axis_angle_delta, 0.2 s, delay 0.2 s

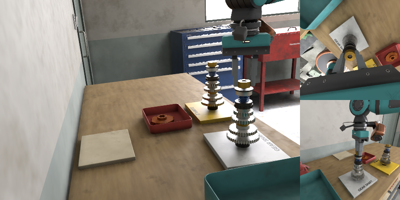R 458 450 203, 0 0 -100, 100 -3 0, 31. Camera 554 1173 402, 21 -93 -32, -98 -19 -8

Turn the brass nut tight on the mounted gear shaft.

position: 0.0 0.1 0.0; rotation: 0.01 0.00 1.00 8.1; gripper: 4.6
